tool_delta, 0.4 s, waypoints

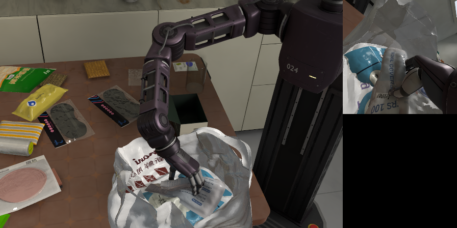R 84 868 719, -4 98 -17, 97 0 -25, 51, tips 13 8 105, 16 74 105, 4 70 106, -11 72 103, -24 74 92. Base. Camera 1720, 4 65 76, 100 -6 0

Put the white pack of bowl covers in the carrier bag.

R500500500500500501496t500505499i501493501m500498499r500494500l501495500 B500500500
